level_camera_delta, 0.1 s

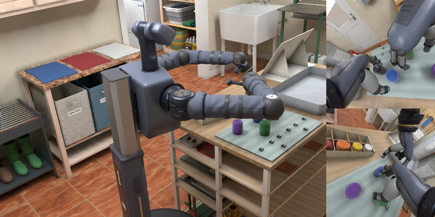R 363 830 1566, 0 100 0, 40 0 92, 55, tips 15 12 125, 23 82 126, 6 82 125, -10 41 65, -21 39 60. L 422 823 1668, -1 100 0, -89 -1 46, 67, tips 15 -6 125, 24 -88 125, 6 -88 125, -10 -40 66, -22 -39 59. Base. Camera 973, -4 45 89, 100 9 0

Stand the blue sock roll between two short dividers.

R539496473500502500501t500500500i500500500r500500500l500500500 L505500491500500500499t500500500i500499500m500500500r500500500l500500500 B500500500
